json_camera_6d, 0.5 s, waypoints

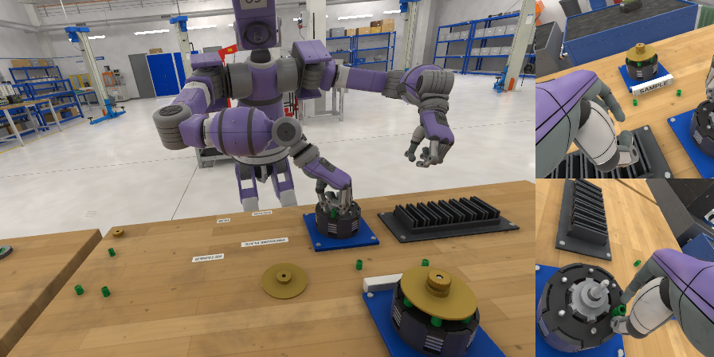R 163 76 645, 9 92 39, 89 10 -44, 11, tips 16 28 125, 15 66 126, 6 43 74, -10 40 66. L 364 -32 652, -29 88 38, -7 -41 91, 7, tips 18 -31 106, 18 -63 108, 6 -43 74, -10 -40 66. Base. Camera 440, -9 -91 -41
{"right": {"position": [0.163, 0.076, 0.645], "rotation": [0.442, -0.387, 0.809, 0.892, 0.098, -0.441], "gripper": 0.011, "thumb": [0.016, 0.028, 0.125], "index": [0.015, 0.066, 0.126], "middle": [0.006, 0.043, 0.074], "ring": [-0.010, 0.040, 0.066]}, "left": {"position": [0.364, -0.032, 0.652], "rotation": [-0.954, -0.241, -0.178, -0.067, -0.410, 0.910], "gripper": 0.007, "thumb": [0.018, -0.031, 0.106], "index": [0.018, -0.063, 0.108], "middle": [0.006, -0.043, 0.074], "ring": [-0.010, -0.040, 0.066]}, "base": [0.000, 0.000, 0.000]}

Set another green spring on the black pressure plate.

{"right": {"position": [0.111, 0.047, 0.632], "rotation": [0.481, -0.381, 0.790, 0.872, 0.114, -0.476], "gripper": 0.016, "thumb": [0.016, 0.026, 0.125], "index": [0.015, 0.068, 0.126], "middle": [0.006, 0.044, 0.074], "ring": [-0.010, 0.041, 0.065]}, "left": {"position": [0.364, -0.032, 0.652], "rotation": [-0.954, -0.241, -0.178, -0.067, -0.410, 0.910], "gripper": 0.007, "thumb": [0.018, -0.031, 0.107], "index": [0.018, -0.062, 0.108], "middle": [0.006, -0.044, 0.074], "ring": [-0.010, -0.041, 0.065]}, "base": [0.000, 0.000, 0.000]}
